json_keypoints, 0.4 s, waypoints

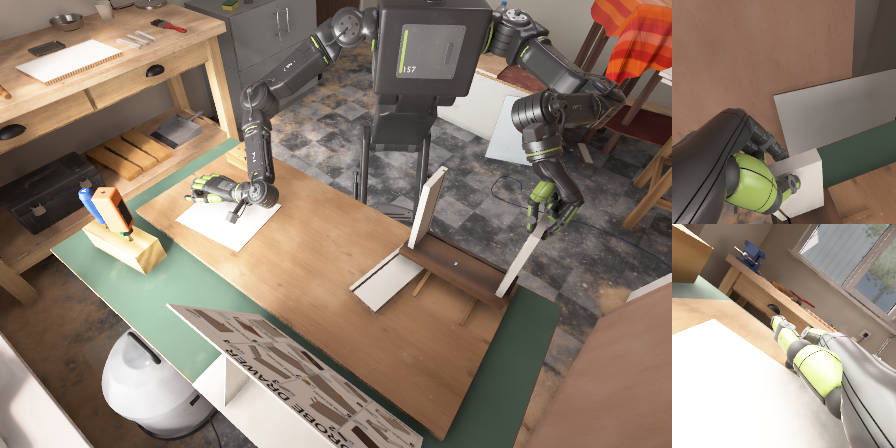R 353 -621 816, -18 -52 -83, -34 -76 55, 0, tips 64 96 80, 23 80 105, 5 85 111, -14 78 105, -32 69 91. L 640 156 1066, 36 -24 -90, -56 -83 0, 1, tips 16 -35 124, 16 -58 126, 7 -45 63, -10 -43 56, -22 -42 51. Base. Camera 1116 -229 1594, -67 -1 -74, -3 100 1
{"right": {"points": [375.2, -558.2, 916.1, 356.6, -613.3, 810.6, 349.7, -628.5, 821.6], "thumb": [64.4, 95.6, 79.8], "index": [22.9, 80.3, 105.0], "middle": [5.1, 84.9, 110.7], "ring": [-13.5, 77.7, 105.1], "little": [-31.7, 68.8, 90.7]}, "left": {"points": [596.5, 184.8, 1173.9, 633.5, 146.8, 1065.7, 645.5, 164.6, 1065.7], "thumb": [15.8, -35.2, 123.6], "index": [15.9, -57.9, 125.7], "middle": [6.7, -45.3, 62.8], "ring": [-10.2, -43.0, 56.1], "little": [-22.0, -41.9, 50.7]}, "base": [0.0, 0.0, 0.000]}

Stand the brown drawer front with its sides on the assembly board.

{"right": {"points": [403.7, -516.1, 912.4, 386.0, -572.2, 807.4, 379.3, -587.4, 818.5], "thumb": [64.3, 95.8, 80.0], "index": [22.9, 80.6, 104.9], "middle": [5.1, 81.9, 110.5], "ring": [-13.4, 75.2, 104.7], "little": [-31.8, 68.8, 90.6]}, "left": {"points": [597.5, 185.5, 1174.1, 634.2, 148.3, 1065.6, 645.6, 164.7, 1065.6], "thumb": [23.0, -73.3, 102.5], "index": [25.8, -14.9, 97.7], "middle": [6.6, -44.5, 63.5], "ring": [-10.6, -42.4, 56.0], "little": [-21.2, -40.7, 52.0]}, "base": [0.1, -0.2, 0.000]}
